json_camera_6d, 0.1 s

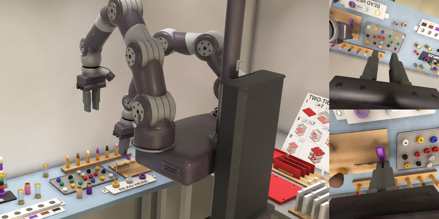R -166 167 1968, -20 90 39, -72 14 -68, 3. L -263 -8 1787, -4 94 33, -71 21 -68, 26. Base. Camera 902, 5 -94 -33
{"right": {"position": [-0.166, 0.167, 1.968], "rotation": [0.669, 0.411, -0.619, -0.716, 0.137, -0.684], "gripper": 0.003}, "left": {"position": [-0.263, -0.008, 1.787], "rotation": [0.705, 0.258, -0.660, -0.708, 0.205, -0.676], "gripper": 0.026}, "base": [0.000, 0.000, 0.000]}

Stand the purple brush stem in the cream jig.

{"right": {"position": [-0.171, 0.142, 1.953], "rotation": [0.691, 0.514, -0.509, -0.648, 0.126, -0.752], "gripper": 0.000}, "left": {"position": [-0.263, -0.008, 1.788], "rotation": [0.705, 0.259, -0.660, -0.708, 0.205, -0.676], "gripper": 0.026}, "base": [0.000, 0.000, 0.000]}
